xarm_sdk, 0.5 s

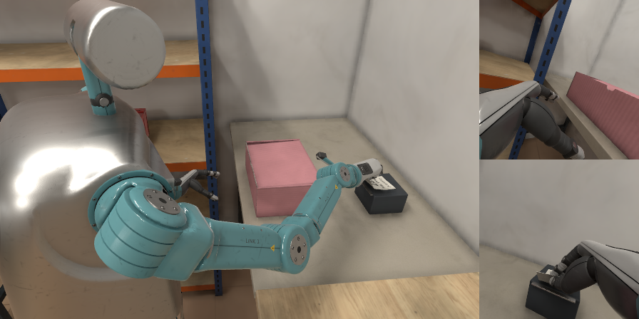R 766 -57 114, 56 38 -74, 82 -36 43, 0, tips 15 39 124, 21 49 125, 4 53 125. L 379 228 28, 84 -37 -41, -46 -88 -14, 96, tips 16 12 123, 21 -104 125, 4 -107 125. Base. Camera 39 -568 664, 41 75 -52, 88 -48 0
right.set_servo_cartesian([766.4, -57.4, 113.9, 149.5, -31.2, 83.3])
right.set_gripper_position(0)
right.move_thumb(14.9, 38.6, 123.9)
right.move_index(20.6, 49.4, 125.2)
right.move_middle(3.9, 53.4, 124.9)
left.set_servo_cartesian([379.2, 228.4, 27.9, -160.6, -64.5, -45.1])
left.set_gripper_position(850)
left.move_thumb(15.5, 12.0, 122.9)
left.move_index(20.7, -104.1, 124.7)
left.move_middle(4.3, -106.7, 124.9)
base.move(0.0, 0.0, 0.0)

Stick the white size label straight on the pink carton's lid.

right.set_servo_cartesian([761.6, -49.0, 204.9, 146.0, -30.5, 85.0])
right.move_thumb(16.9, 57.0, 116.3)
right.move_index(19.3, 34.9, 119.0)
right.move_middle(4.7, 46.9, 122.1)
left.set_servo_cartesian([379.1, 228.4, 28.0, -160.3, -64.6, -45.4])
left.move_thumb(15.4, 12.1, 122.9)
left.move_index(20.8, -105.8, 124.0)
left.move_middle(3.7, -107.4, 124.9)
base.move(-0.1, 0.0, 0.0)
